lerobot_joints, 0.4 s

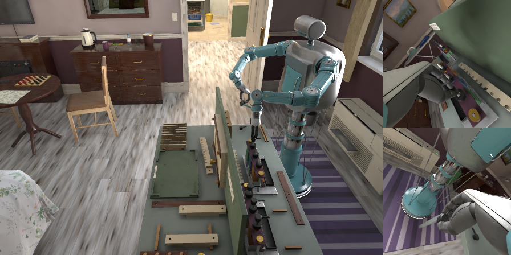R joints 73 46 -96 91 111 -72 -100, 369 -210 97, 3 -4 -100, -71 70 -5, 22, tips 15 27 124, 21 63 125, 4 64 126. L joints 75 44 -76 75 41 -97 103, 565 409 202, 0 0 -100, -27 -96 0, 5, tips 15 -38 124, 21 -57 125, 4 -58 125. Torso joints 417. Base. Camera 1141 1562 1050, -16 -83 -54, -98 20 -2
{"right_j1.pos": 72.7, "right_j2.pos": 46.2, "right_j3.pos": -96.2, "right_j4.pos": 90.6, "right_j5.pos": 110.9, "right_j6.pos": -71.8, "right_j7.pos": -99.7, "right_grip.pos": 22, "right_thumb_x.pos": 15.5, "right_thumb_y.pos": 27.0, "right_thumb_z.pos": 124.5, "right_index_x.pos": 21.3, "right_index_y.pos": 63.1, "right_index_z.pos": 124.8, "right_middle_x.pos": 4.3, "right_middle_y.pos": 63.9, "right_middle_z.pos": 125.7, "left_j1.pos": 74.8, "left_j2.pos": 43.6, "left_j3.pos": -76.3, "left_j4.pos": 75.2, "left_j5.pos": 41.0, "left_j6.pos": -96.5, "left_j7.pos": 103.5, "left_grip.pos": 5, "left_thumb_x.pos": 15.2, "left_thumb_y.pos": -38.2, "left_thumb_z.pos": 123.9, "left_index_x.pos": 20.9, "left_index_y.pos": -57.4, "left_index_z.pos": 124.9, "left_middle_x.pos": 4.3, "left_middle_y.pos": -58.0, "left_middle_z.pos": 125.2, "t1.pos": 416.6, "forward.pos": 0.0, "left.pos": 0.0, "turn_left.pos": 0.0}

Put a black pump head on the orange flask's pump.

{"right_j1.pos": 72.5, "right_j2.pos": 46.0, "right_j3.pos": -96.2, "right_j4.pos": 90.3, "right_j5.pos": 110.9, "right_j6.pos": -71.7, "right_j7.pos": -99.8, "right_grip.pos": 7, "right_thumb_x.pos": 15.5, "right_thumb_y.pos": 32.5, "right_thumb_z.pos": 123.4, "right_index_x.pos": 21.2, "right_index_y.pos": 61.2, "right_index_z.pos": 124.3, "right_middle_x.pos": 4.4, "right_middle_y.pos": 60.5, "right_middle_z.pos": 124.7, "left_j1.pos": 74.3, "left_j2.pos": 48.1, "left_j3.pos": -78.4, "left_j4.pos": 92.1, "left_j5.pos": 40.5, "left_j6.pos": -91.2, "left_j7.pos": 95.2, "left_grip.pos": 41, "left_thumb_x.pos": 15.2, "left_thumb_y.pos": -19.8, "left_thumb_z.pos": 124.4, "left_index_x.pos": 20.9, "left_index_y.pos": -73.8, "left_index_z.pos": 125.6, "left_middle_x.pos": 4.3, "left_middle_y.pos": -73.7, "left_middle_z.pos": 125.7, "t1.pos": 418.1, "forward.pos": 0.1, "left.pos": -0.2, "turn_left.pos": 0.0}
